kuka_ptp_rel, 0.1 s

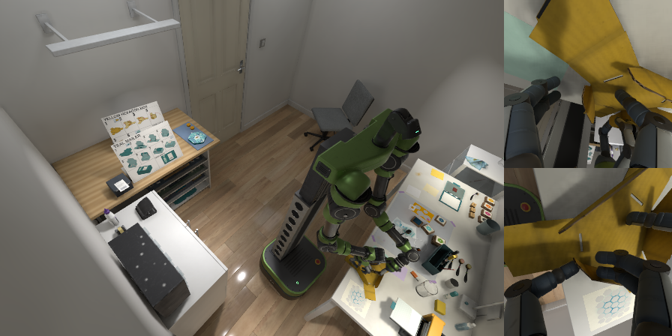R joints -43 3 77 12 -98 35, 363 45 780, 30 3 -95, 94 14 30, 20, tips 0 -20 130, 12 18 130, -12 18 131. L joints 3 10 62 43 -86 114, 412 150 782, -49 -13 -86, 40 -91 -9, 80, tips 0 49 145, 12 -48 147, -12 -48 147. Torso joints 743. Base. Camera 182 -910 2278, -44 48 -76, 65 75 10

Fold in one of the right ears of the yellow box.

R: PTP_REL {A1 0.15, A2 0.21, A3 -0.26, A4 1.01, A5 0.99, A6 3.43}
L: GRIP(85.6)
